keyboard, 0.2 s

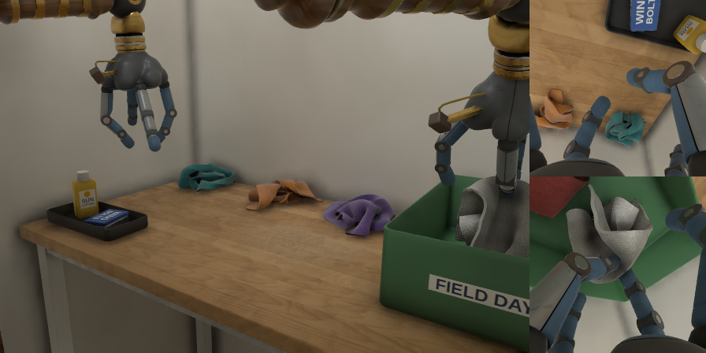R 359 169 626, 24 90 36, 51 -43 74, 4, tips 0 -10 179, 85 0 180, 0 13 181, -84 0 180. L -261 154 940, 4 100 7, -91 7 -40, 37, tips 0 28 179, 144 0 160, 0 -28 179, -144 0 159. Base. Camera 339, 0 25 97, 100 0 0

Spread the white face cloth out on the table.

R> a2 s3 k1 x4 L> x1
